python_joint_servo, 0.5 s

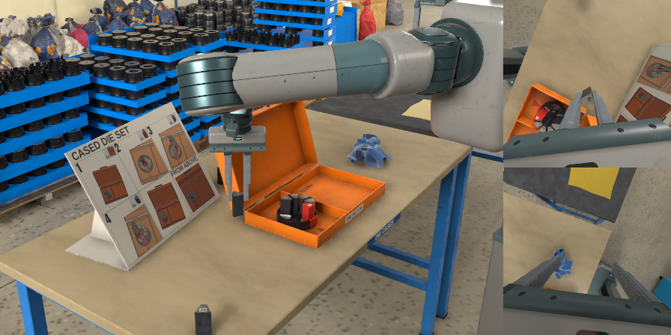R joints 114 79 -98 112 -80 102 -76, 470 -499 1160, 0 0 -100, -94 -35 0, 128. L joints 94 71 -114 126 -101 73 15, 446 386 937, 0 0 -100, 66 75 0, 27. Torso joints 787. Base. Camera -526 1278 1589, 66 -63 -40, -69 -72 0
right.servo_j([1.982, 1.381, -1.712, 1.960, -1.403, 1.782, -1.334])
right.gripper.move(0.128)
left.servo_j([1.639, 1.237, -1.984, 2.198, -1.767, 1.278, 0.262])
left.gripper.move(0.027)
torso.move(0.787)
base.move(0.000, 0.000, 0.000)

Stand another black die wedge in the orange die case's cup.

right.servo_j([1.983, 1.382, -1.711, 1.960, -1.401, 1.784, -1.334])
left.servo_j([1.600, 0.907, -1.937, 2.322, -1.794, 1.311, 0.821])
left.gripper.move(0.000)
